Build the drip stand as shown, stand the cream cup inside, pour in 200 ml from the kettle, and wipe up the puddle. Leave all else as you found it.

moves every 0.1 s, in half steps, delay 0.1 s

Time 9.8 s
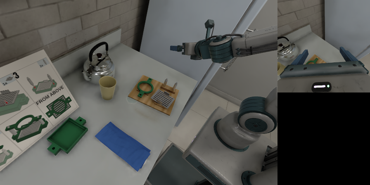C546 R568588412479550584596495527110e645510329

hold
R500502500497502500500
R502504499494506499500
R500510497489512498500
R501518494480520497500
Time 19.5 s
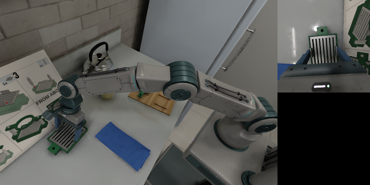C546 R453657326486595472411500546089e544573335

hold
R500502500500500500521
hold
hold
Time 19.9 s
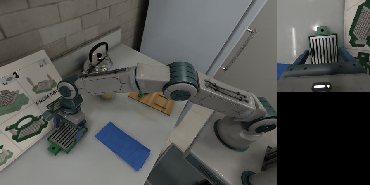C546 R453657326486595472411501546110e544574335

hold
R501492502
R503482505
R512466514498502501500
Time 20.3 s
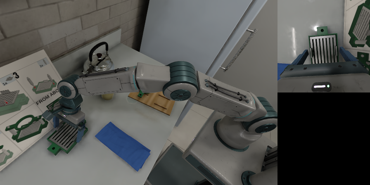C546 R453656326486595472411500546110e544573335

R526448526497504502500
R546444538495508503460e538414512
R571454548491514504460e553400519
R585466555489518505460
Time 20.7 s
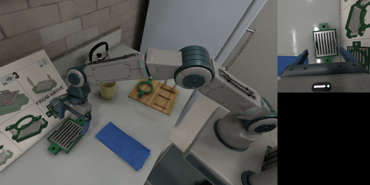C546 R460647332483594470413500549095e549561337

R590470559489518505464
R593470559489518505500
R592472558490518507500
R592472558490518507500
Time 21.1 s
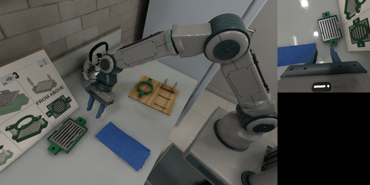C546 R480640344473590465420500561044e563541344

R592474558490518507500
R593476559490518507500
R595478558490518507500
R595482558491516509500
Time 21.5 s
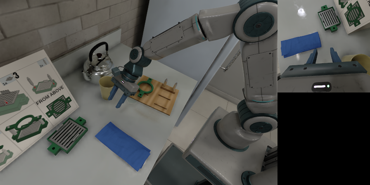C546 R499635355463585464429500571044e580528352

R593486559491518509500
R594488561491518509500
R594490561491518509500
R594494561492518510500
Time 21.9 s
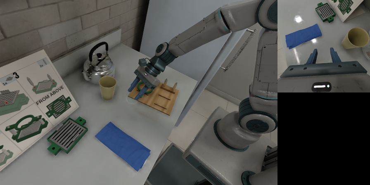C546 R519632368452580464439500579044e595520357

R593496559492518510500
R594498561492518510500
R594498561492518510500
R594498561494518512500
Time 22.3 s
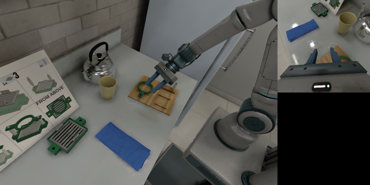C546 R539631380441574467451500587044e606517361

R595498563494518512500
R595500563495518511500
R597500561495518511500e521504529
R596504560495518511500
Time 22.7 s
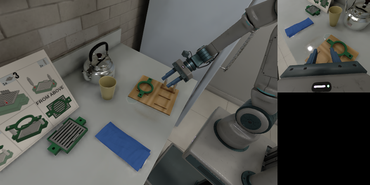C546 R559630393431567473463499593044e614516366

R593512559495518511500
R586524557497516510500
R577534551497514510500
R558536537497510507500
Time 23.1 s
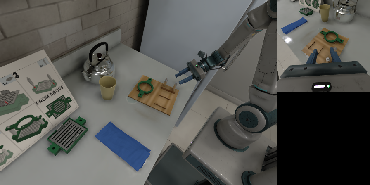C546 R578633405422560481475500597044e618519376

R536528524498506504500
R519514513500504503500
R508506504
hold
